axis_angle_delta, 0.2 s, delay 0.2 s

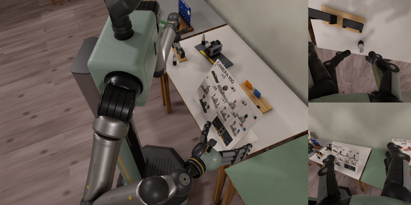R 420 -244 1307, 55 80 -22, 82 -57 -1, 126, tips 0 -75 145, 23 74 147, 0 74 147, -23 74 147. L 119 614 918, 0 1 -100, 61 -79 -1, 45, tips 0 32 145, 23 -103 129, 0 -30 146, -23 -103 129. Base. Camera 348 -693 2082, -20 58 -79, 98 18 -11

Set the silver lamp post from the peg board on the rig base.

right position: -0.2 0.6 0.2; rotation: -0.80 -0.59 -0.11 0.3
left position: -0.1 0.4 -0.3; rotation: -0.98 -0.19 0.00 0.3; gripper: 4.5; thumb: 0.0 0.0 0.0; index: 0.0 0.1 0.1; middle: 0.0 -0.1 0.0; ring: 0.0 0.0 0.0
base: 0.5 -1.5 1.2
